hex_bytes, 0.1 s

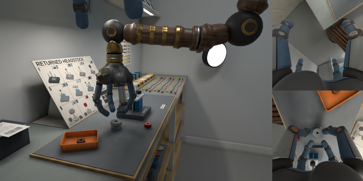R -76 236 676, 0 100 0, -44 0 90, 51, tips 0 -36 179, 36 0 179, 0 35 178, -35 0 178. L -112 -47 249, 0 100 0, 15 0 99, 195, tips 0 110 179, 110 0 179, 0 -110 179, -110 0 179. Base. Camera 322, 0 23 97, 100 0 0

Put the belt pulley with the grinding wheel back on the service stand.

7FF800833800800800BB7800800800800800800800800800800800800800800800800800800000800800800800800800800800800800800800800800800
